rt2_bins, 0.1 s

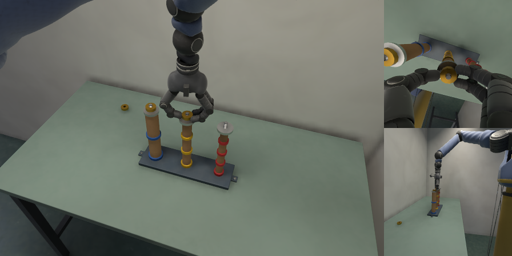R 150 -796 252, 0 0 -100, -72 -69 0, 27, tips 0 -26 159, 15 23 160, -15 23 160. Base. Camera -330 -358 859, 51 -49 -71, -68 -74 2

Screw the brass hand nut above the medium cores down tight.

0 128 128 128 128 128 115 210 128 128 128 128 128 128 128 128 128 128 128 128
